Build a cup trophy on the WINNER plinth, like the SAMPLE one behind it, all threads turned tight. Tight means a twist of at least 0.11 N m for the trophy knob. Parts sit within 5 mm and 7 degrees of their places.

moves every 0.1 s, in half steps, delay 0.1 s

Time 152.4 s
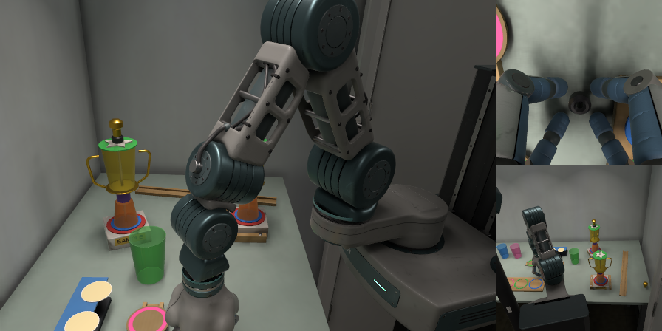C525 R490634350500600500575500433043t500469657i531500658m500531658r469500658e521508372

Rt500505500i494500500m500494500r505500500
Rt500505500i494500500m500494500r505500500
Rt500505500i495500500m500495500r505500500
Rt500505500i494500500m500494500r505500500
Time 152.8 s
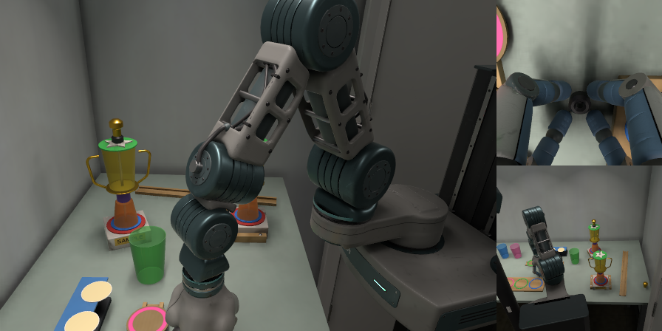C525 R490634350500600500575500433030t500475657i524500658m500524658r475500658e521508372

Rt500505500i494500500m500494500r505500500
Rt500501500i499500500m500499500r505500500
R498502501t500503498i494500497m500494497r506500497
Rt500507496i489500494m500488494r511500494
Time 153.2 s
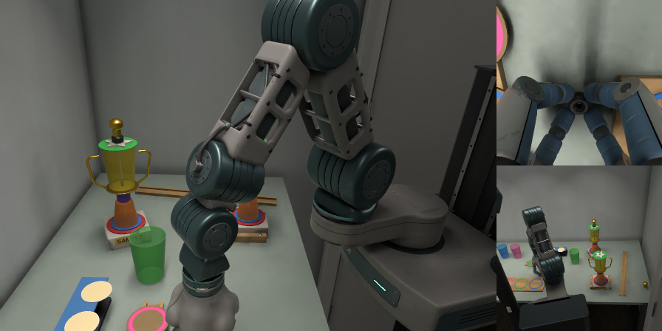C525 R490634350500600500575500433023t500479658i521500658m500521658r479500659e521508372

R500500500t500510495i483500492m500483492r515500492
R500482500i485500492m500484492
R501464502m500485492
R502448514500502500500
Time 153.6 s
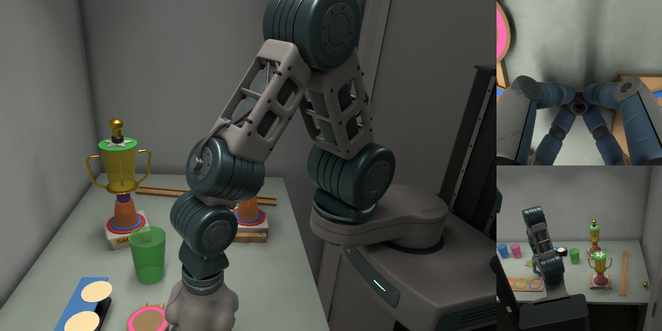C525 R489632350499600500575500433020t500480657i519500657m500520657r480500657e522507373

R504442528500508500500
R509436552499516498500
R514434573501524498500
R515432583502526499500
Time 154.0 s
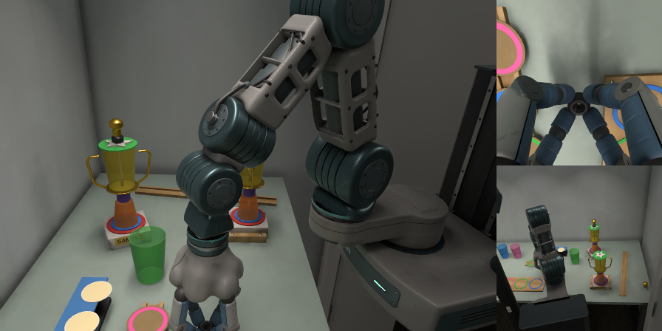C525 R491618360499600499567500426020t500480657i519500657m500519657r480500657e534500386

R513432586500526500500
R515432583499526498500
R513432586501526498500e578500552
R513432584501528498500
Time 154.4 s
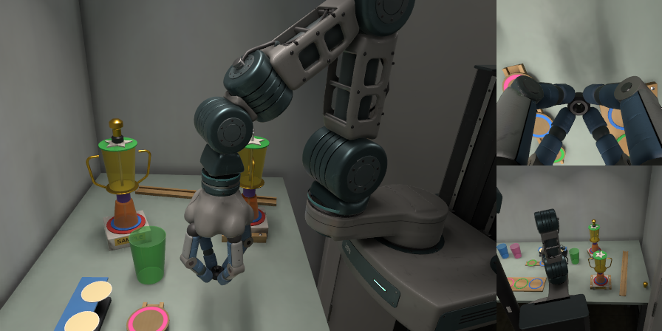C525 R494603378499600499552500415020t500480657i519500657m500519657r480500657e551498400

R515432583501528498500
R513432586501526498500
R514432588502526499500
R514434588500526500500
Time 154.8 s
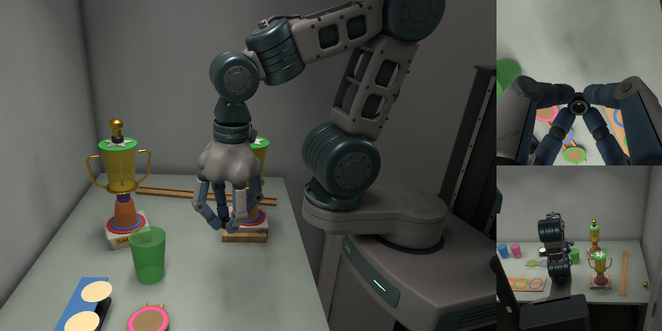C525 R497589395499600500535500406020t500480657i519500657m500519657r480500657e565501407

R514436588499528498500
R513436590501528498500
R515438590501526498500
R515440592501526498500
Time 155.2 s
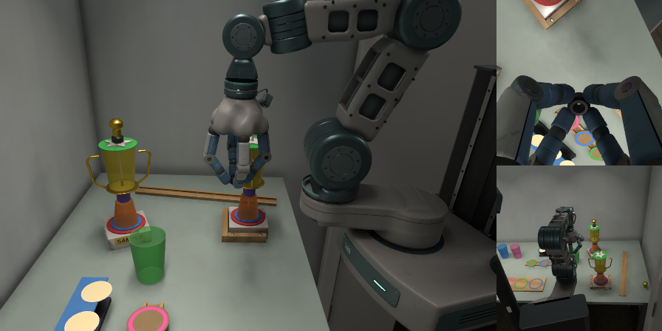C525 R500576413499600499516500401020t500480657i519500657m500519657r480500657e572504409

R514444594500528500500
R514448594500528500500
R514450596502526499500
R514452596501526498500e477490507
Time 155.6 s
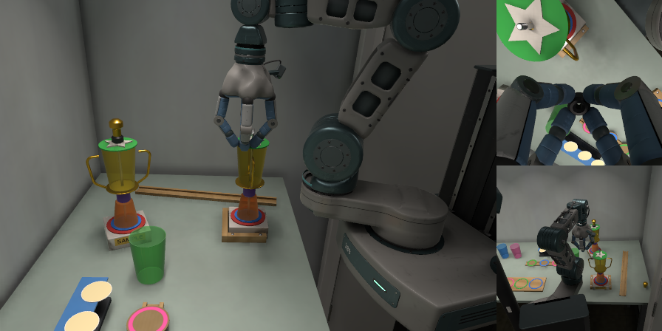C525 R503566431499600499499499400020t500480657i519500657m500519657r480500657e573504410

R514458594499526498500e468488505
R511468578500522500500e459488504
R508478560500516500500e451488496
R505486532e459492496
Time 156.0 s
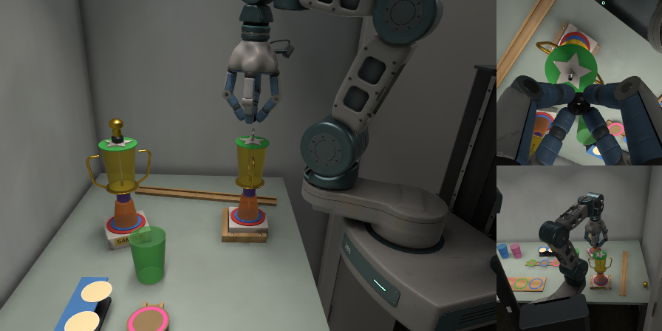C525 R505558449500600500482500402020t500480657i519500657m500519657r480500657e567502411

Ri486499493r515499492e477496499
hold
R499502498
hold
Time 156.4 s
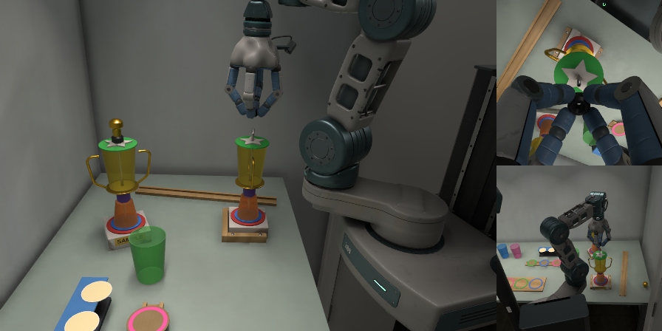C525 R506557451500600500480500402020t500480657i520500657m500519657r480500657e562501410

R500500500
R501496502
R499490504502500499500e512502511
R498484507e522502523
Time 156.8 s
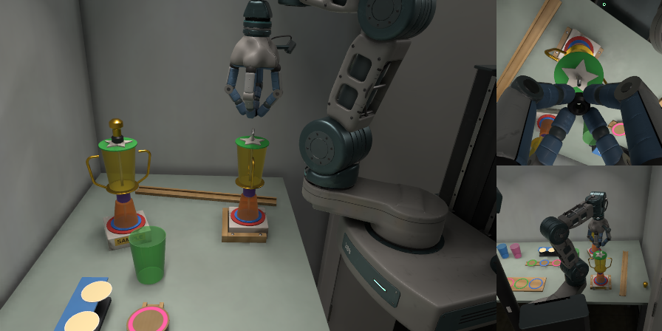C525 R506556452500600500480500402020t500480657i520500657m500519657r480500657e562501411

R497478505502502499500e525502526
R499476498e521502527
R500478494500500500500e521502527
R503482495498500501500e517500522
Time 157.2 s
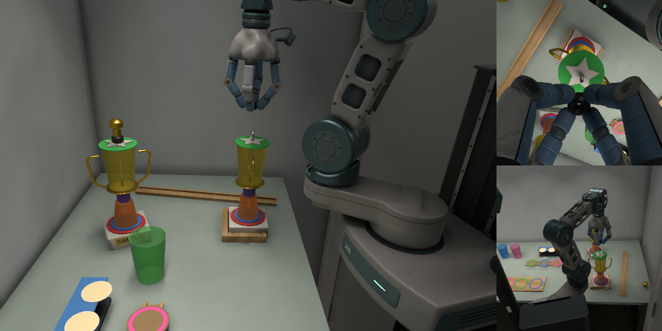C525 R506552452501600501480501402020t500480657i520500657m500519657r480500657e566501415

R501488496
R501496496498500501500
R499500498
hold
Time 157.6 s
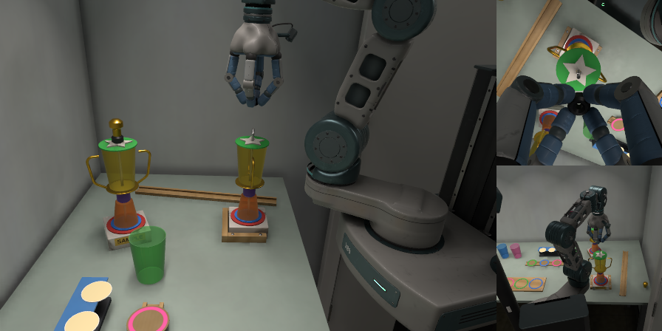C525 R506550451500600500480500402020t500480657i520500657m500519657r480500657e568501418

hold
hold
R500512500
R500526500
R502530499
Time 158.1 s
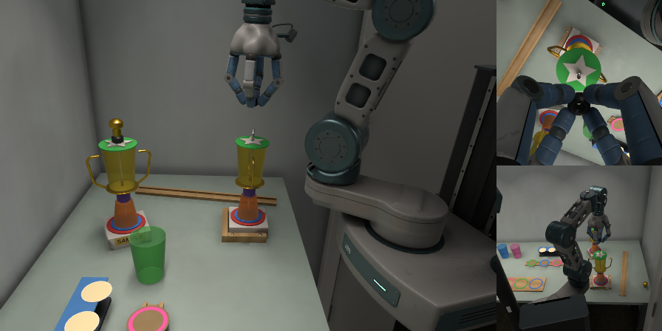C525 R506551451500600500480500402020t500480657i520500657m500519657r480500657e568501418

R502526499
R502516499
R500506500
Ri486499493r515499492
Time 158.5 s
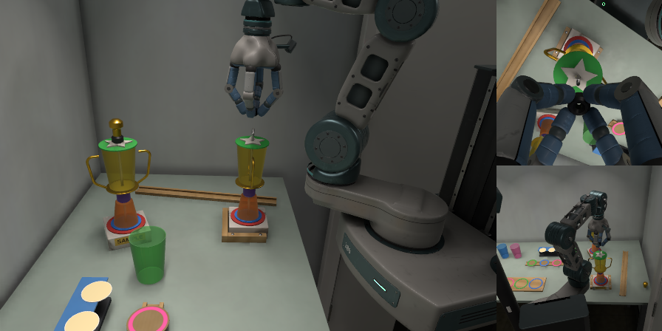C525 R506557451500600500480500402020t500480657i520500657m500519657r480500657e569501418

Ri486499493r515499492
Ri486499493r515499493
R502510501i486499493r515499493
R506528506i486499493r515499493
R507536508i486499493r515499492
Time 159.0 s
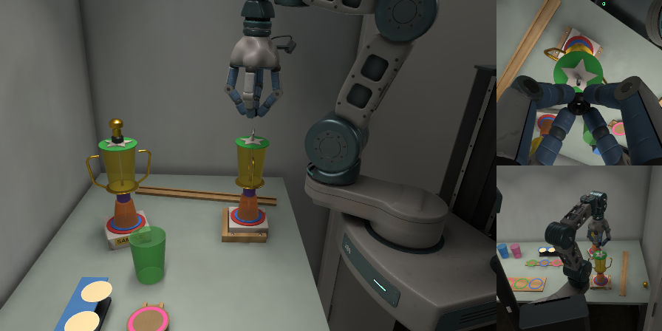C525 R506558451500600500480500402020t500480657i520500657m500519657r480500657e570501418

R506534505i486499493r515499492
R502526501i486499493r515499492
R500522500i486498493r515499493
R500514500i486498493r515498493
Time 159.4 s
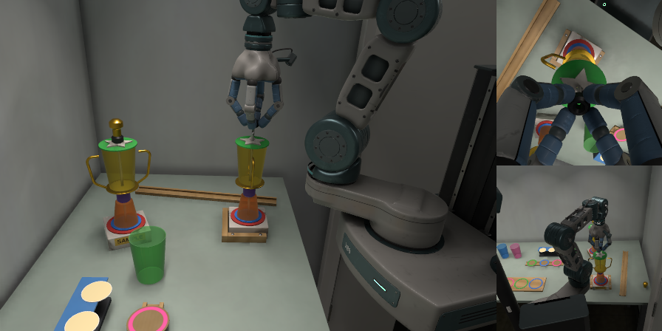C525 R507565452500600500480500402020t500480657i520500657m500519657r480500657e570502417

Ri486498493r515498493
R500500500i486498493r515498492
Ri486498493r515498492
Ri486498493r515498492
R500502500i486498493r515498493
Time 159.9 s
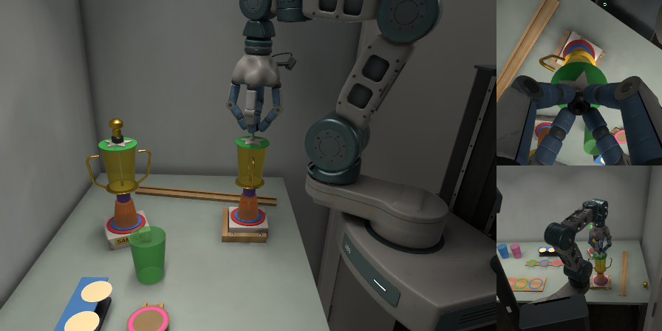C525 R507566452500600500480500402020t500480657i520500657m500519657r480500657e570502417

R500506500i486498493r515498493
R500510500i486498493r515498493
R500512500i486498493r515498492
R500512500i486498493r515498492
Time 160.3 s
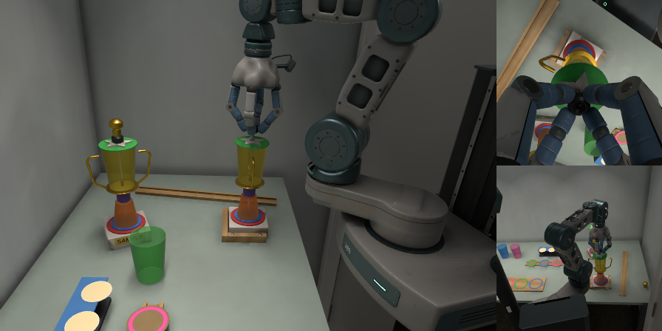C525 R507567452500600500480500402020t500480657i520500657m500519657r480500657e570502417

R500508500i486498493m501486493r515498492
Ri486498493m501486493r515498493
Ri486498493m501486493r515498493
Ri486498493m501486493r515498493
Ri486498493m501486493r515498493
R500506500i486498493m501486493r515498492
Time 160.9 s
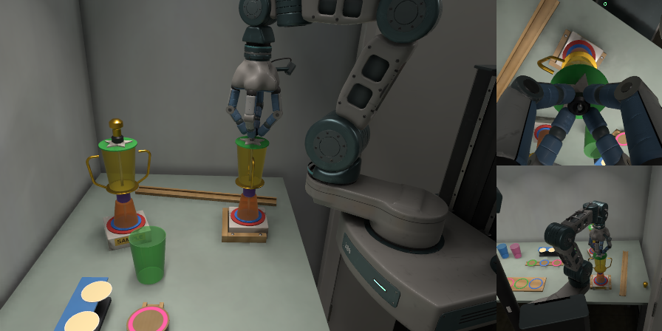C525 R507569452500600500480500402020t500480657i520500657m500519657r480500657e570502417

R500518500i486498493m501486493r515498492
R500520500i486498493m501486493r515498492
R500512500i486498493m501486493r515498493
Ri486498493m501486493r514498493
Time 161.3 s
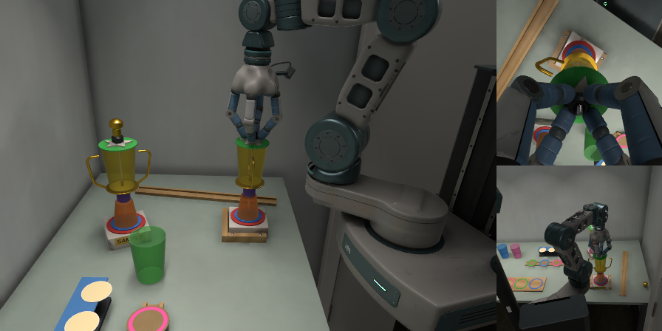C525 R507572452500600500480500402020t500480657i520500657m500519657r480500657e570502417

Ri486498493m501486493r514498493
Ri486498493m501486493r515498493
Rt500506497i489498495m501489495r511498495
Rt500502499i496499498m500496498r504499498
Rt500499500i501500500m500501500r499500500
Rt500497500i503500500m500503500r497500500
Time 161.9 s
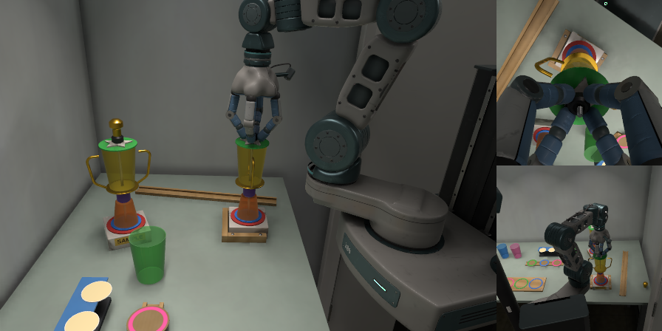C525 R507572452500600500480500402022t500479657i520500657m500520657r479500657e570502417

Rt500495500i505500500m500505500r495500500
Rt500489500i511500500m500512500r489500500
Rt500492500i509500500m500509500r491500500
hold
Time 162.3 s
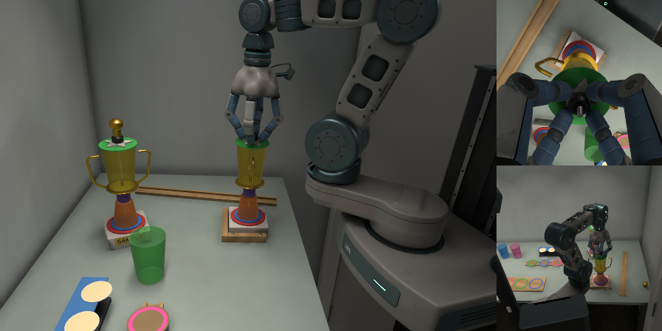C525 R507572452500600500480500402033t500473657i526500657m500526657r474500657e570502417

hold
hold
R500496500t500499501
R500474500
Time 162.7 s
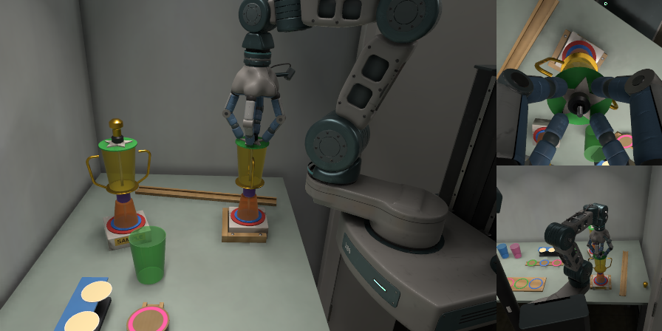C525 R507572452500600500480500402044t500469657i532500657m500532657r468500657e570502417

R499450502
R491440517501512502500
R481448535501524502500
R475464549499532502500
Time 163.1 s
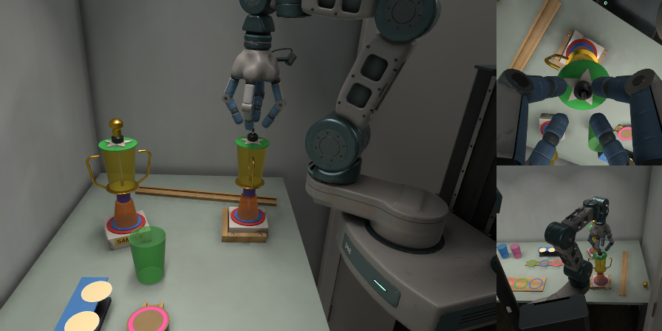C525 R505561456499600500472500404045t500468658i532500657m500532657r468500657e568501418

R473480556499536502500
R477496555499538502500
R484508551499538504500
R491520547499538504500
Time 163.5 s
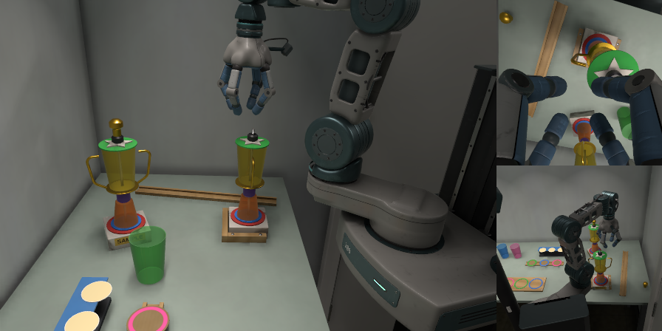C525 R501559466498600500451499413045t500468658i532500657m500532657r468500657e561499423

R497526545499538504500
R499532544501538504500
R501534544501538504500
R504536541501538504500
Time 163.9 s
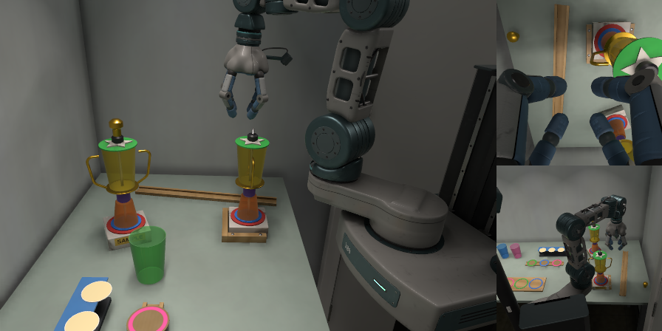C525 R500565475495600500429497430045t500468658i532500657m500532657r468500657e557498427

R504538541501536504500
R504542541501536504500
R506542540501538502500
R506542540502538501500
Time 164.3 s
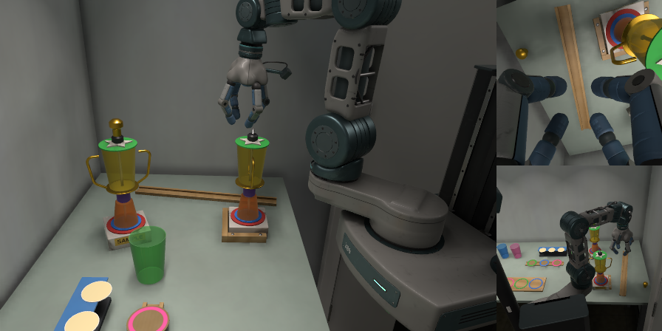C525 R501574485493600502411495455045t500468658i532500657m500532657r468500657e554498431

R506544540503538503500
R506544540503536503500
R508544539503536503500
R508546539503538503500
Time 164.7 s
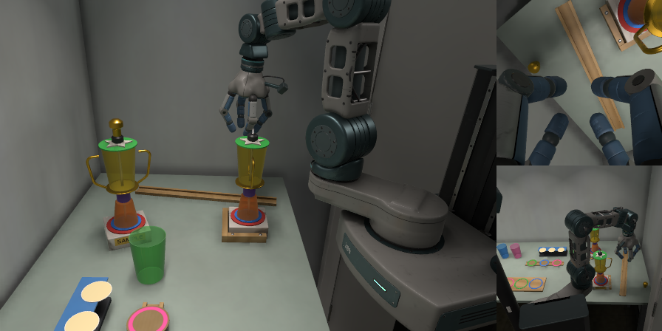C525 R502584493492600505402493480045t500468658i532500657m500532657r468500657e550498436

R507546538503538503500
R507548538503538503500
R508548539503536503500
R510548539502536501500
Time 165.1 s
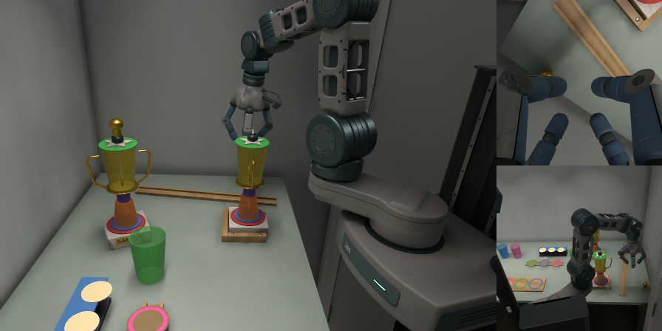C525 R503592501492599508400491504045t500468658i532500657m500532657r468500657e548499440

R510546539504538501500
R509548537504538501500
R509548537505538503500
R508548539505536503500
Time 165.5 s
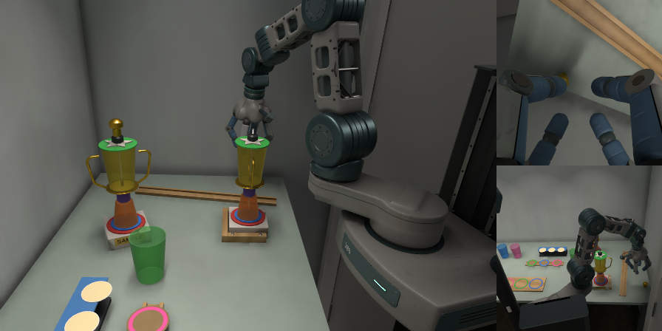C525 R505603509494599512405490531045t500468658i532500657m500532657r468500657e543501447

R508548539504536501500
R509550537502538501500
R509548535502536501500
R509540531504530501500
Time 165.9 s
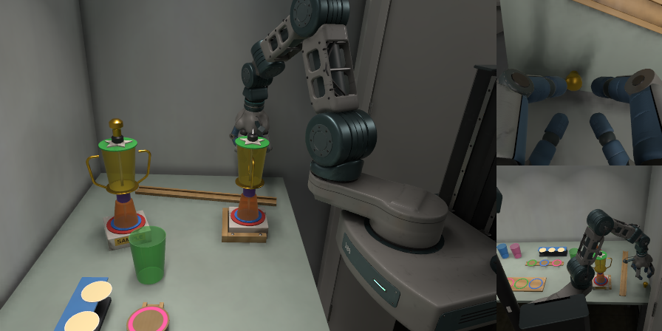C525 R508614518497599516419489557045t500468658i532500657m500532657r468500657e538506458

R505530524504522501500
R503516511502512499500
hold
hold
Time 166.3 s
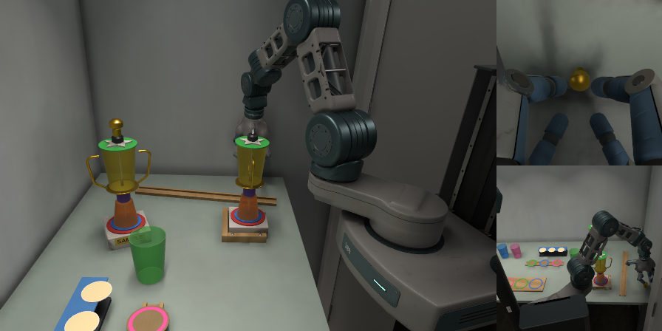C525 R509618521499598517425488565045t500468658i532500657m500532657r468500657e536508461

hold
hold
R498520499
R497540497
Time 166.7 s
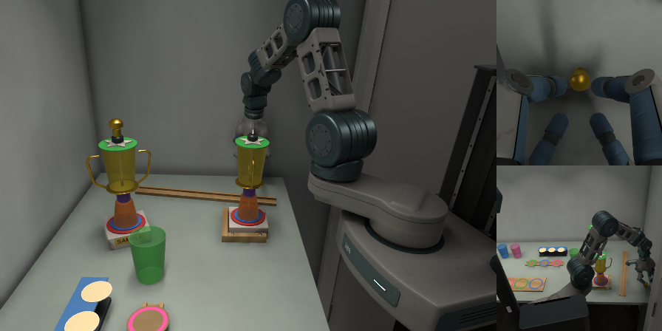C525 R508620521499598518425488565045t500468658i532500657m500532657r468500657e535508462

R499548498
R499542498
R502534499
R500526500
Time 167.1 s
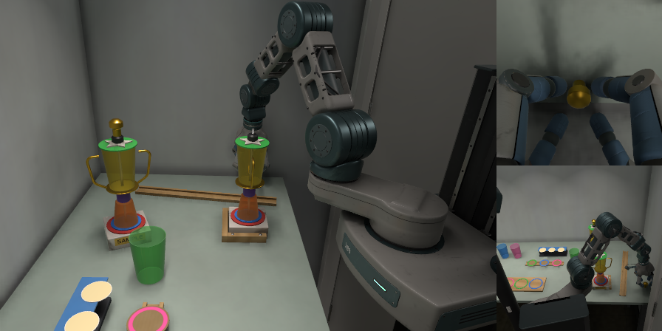C525 R508629521499598517425488565045t500468658i532500657m500532657r468500657e532512466

R500514500
hold
hold
hold
Rt500506500i495500500m500495500r504500500
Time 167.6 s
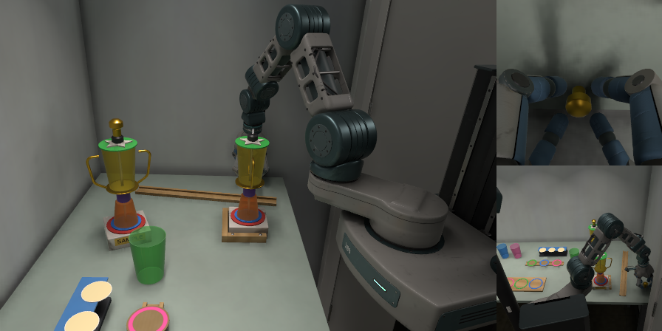C525 R508630521499598518425488565045t500468658i532500657m500532657r468500657e532513467

hold
Rt500506499i495500500m500495500r504500500
Rt500506499i495500500m500495500r504500500
Rt500505500i495500500m500495500r504500500
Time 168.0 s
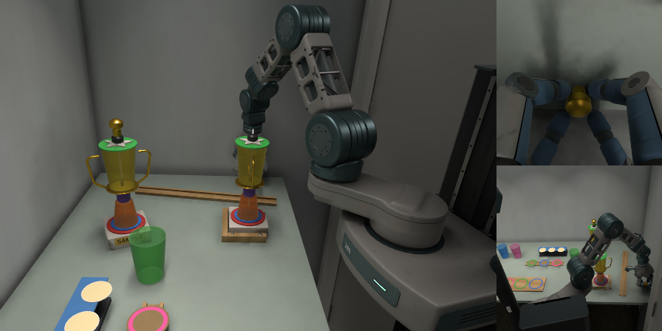C525 R508630521499598518425488565032t500475657i526500657m500526657r473500657e532513467

Rt500504500i495500500m500495500r504500500
Rt500504500i495500500m500495500r504500500
Rt500499500i495500500m500500499r504500500
Rt500501500i499500500m500498499r501500500
Rt500505498i494500497m500492497r506500498
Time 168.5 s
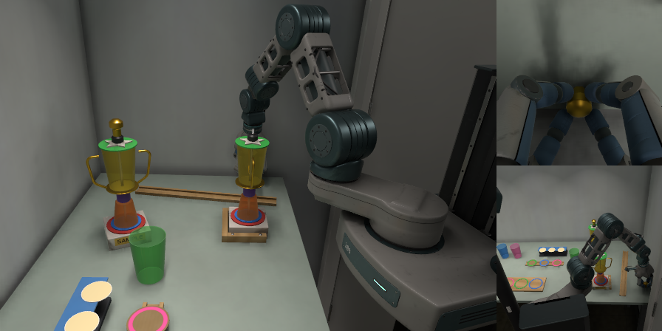C525 R508630521499598518425488565028t500477658i522500658m500524658r476500658e532513467

Rt500509496i488500494m500486494r511500495
Rt500511495i484500492m500483492r515500492
hold
R501496496
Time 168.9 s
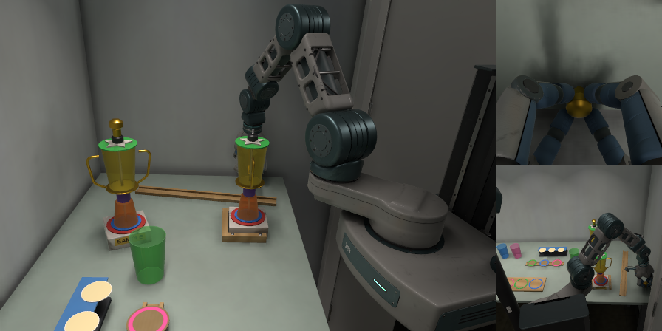C525 R508630521499598517425488565024t500479657i521500657m500522657r478500657e532513467

R501492489t500508496i488500494m500486494r511500495
R502494480t500507497i490500495m500489495r509500496
R501498477
R502504479
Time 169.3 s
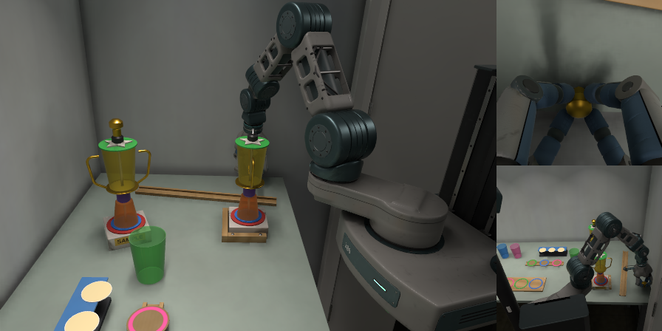C525 R509630517499598518425488565024t500479657i521500657m500522657r477500657e532511464

R500508485
R500506492
hold
hold
